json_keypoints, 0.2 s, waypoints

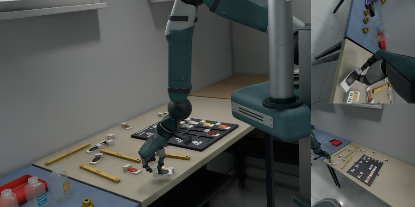R 344 376 50, 33 -15 -93, 14 98 -11, 6, tips 15 32 124, 15 62 125, 6 45 65. Base. Camera -740 707 582, 92 -30 -26, -34 -93 -11
{"arm": {"points": [304.2, 393.8, 161.8, 342.1, 363.4, 51.3, 345.6, 388.6, 48.5], "thumb": [15.2, 32.5, 124.5], "index": [15.4, 61.6, 125.3], "middle": [6.3, 44.7, 64.8]}, "base": [0.0, 0.0, 0.000]}

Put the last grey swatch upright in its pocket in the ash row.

{"arm": {"points": [349.6, 380.0, 178.0, 383.7, 347.0, 67.3, 388.3, 366.3, 64.8], "thumb": [15.3, 38.6, 123.0], "index": [16.4, 55.0, 123.4], "middle": [6.3, 44.7, 64.7]}}
